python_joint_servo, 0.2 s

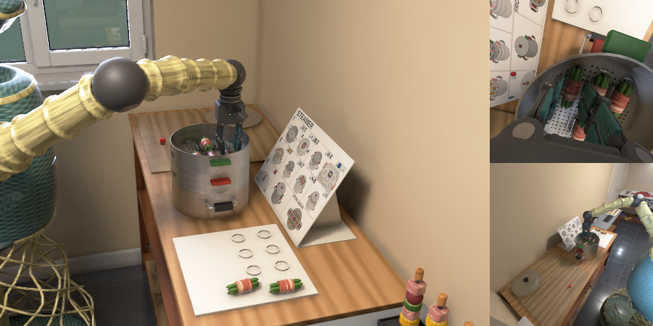R joints 127 25 59 97 -57 -75 -41, 736 -27 213, 0 0 -100, -99 -17 0, 37. Torso joints 579. Base. Camera 598 -1535 927, 11 88 -45, 99 -11 3
arm.servo_j([2.225, 0.436, 1.035, 1.698, -0.994, -1.314, -0.714])
arm.gripper.move(0.037)
torso.move(0.579)
base.move(0.000, 0.000, 0.000)

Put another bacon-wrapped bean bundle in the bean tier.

arm.servo_j([2.269, 0.456, 1.041, 1.677, -0.959, -1.365, -0.705])
